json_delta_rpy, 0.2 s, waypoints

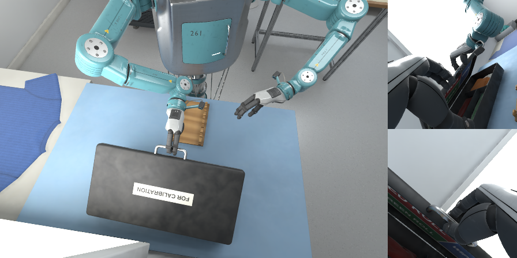R 555 -207 1063, 65 -25 -72, 67 -25 70, 0, tips 17 47 121, 21 54 124, 4 50 123. L 469 71 1077, 16 -57 -81, -22 78 -59, 70, tips 15 -5 124, 21 -89 125, 4 -89 126. Base. Camera 802 -209 1683, -45 12 -89, 20 98 3

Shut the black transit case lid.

{"right": {"position": {"x": -16.8, "y": 4.7, "z": -19.7}, "rotation": {"roll": -0.2, "pitch": -1.0, "yaw": 0.0}, "thumb": {"thumb_x": 3.0, "thumb_y": 23.3, "thumb_z": -12.9}, "index": {"index_x": -1.5, "index_y": -19.3, "index_z": -9.3}, "middle": {"middle_x": 0.4, "middle_y": -4.6, "middle_z": -2.2}}, "left": {"position": {"x": -1.7, "y": -0.3, "z": 0.8}, "rotation": {"roll": 0.0, "pitch": -0.1, "yaw": 0.0}, "grip": 0.72, "thumb": {"thumb_x": -0.1, "thumb_y": -0.3, "thumb_z": 0.0}, "index": {"index_x": 0.0, "index_y": -0.2, "index_z": 0.0}, "middle": {"middle_x": 0.0, "middle_y": -0.2, "middle_z": 0.0}}}
